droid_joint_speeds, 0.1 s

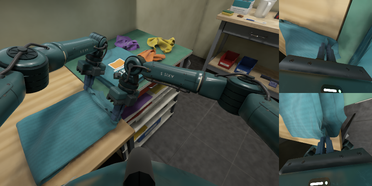R joints 71 8 -82 76 -79 79 19, 405 90 842, -38 38 -85, 59 -61 -53, 6. L joints 86 8 -112 30 -85 102 65, 569 239 842, -33 35 -88, 61 -63 -48, 8. Torso joints 347. Base. Head 0 46. Camera 110 0 1276, 70 0 -72, 0 -100 0

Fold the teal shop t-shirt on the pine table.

[-0.05, 0.03, -0.02, -0.08, -0.01, -0.01, -0.12, 0.94, -0.05, -0.02, 0.04, -0.03, 0.02, -0.14, 0.02, 0.94, 0.000, 0.000, 0.000, 0.00, 0.00, 0.00]
